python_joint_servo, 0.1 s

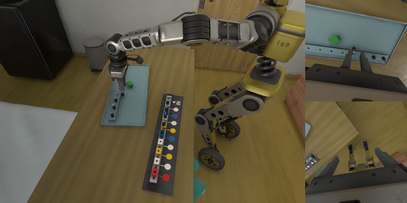R joints 123 18 -87 98 -57 98 -97, 341 -16 300, 0 0 -100, 0 -100 0, 110. L joints -49 120 17 65 -56 69 15, 437 562 82, -1 0 -100, -50 87 1, 24. Torso joints 367. Base. Camera -30 984 641, 39 -56 -73, -81 -59 1
right.servo_j([2.151, 0.318, -1.523, 1.718, -0.988, 1.703, -1.687])
right.gripper.move(0.110)
left.servo_j([-0.863, 2.093, 0.302, 1.135, -0.972, 1.200, 0.270])
left.gripper.move(0.024)
torso.move(0.367)
base.move(0.000, 0.000, 0.000)

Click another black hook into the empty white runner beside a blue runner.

left.servo_j([-0.913, 2.117, 0.310, 1.112, -0.934, 1.164, 0.367])
